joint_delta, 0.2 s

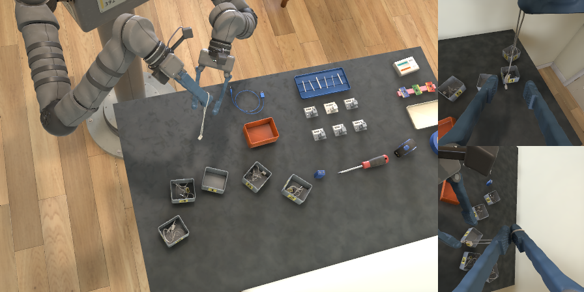R joints 74 24 -42 119 90 -122 -165, 583 -39 1232, 74 36 -57, 63 -7 77, 0. L joints 50 17 -31 119 87 -112 -131, 557 -9 1108, 50 -60 -62, -77 -64 0, 46. Camera 941 -390 2226, -22 28 -93, 60 80 10

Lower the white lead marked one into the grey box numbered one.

R500500500500500501499500 L543451494379533505403500
